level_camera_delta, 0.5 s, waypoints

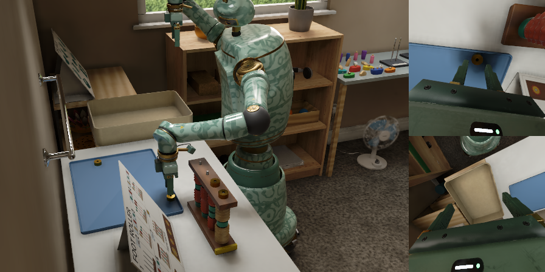R -118 522 1848, -1 100 0, 16 0 -99, 110. L -115 879 1262, 0 100 0, 23 0 -97, 38. Base. Camera 933, 0 47 88, 100 -1 0

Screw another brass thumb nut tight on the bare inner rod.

R500500500 L500534500500499500500 B500500500
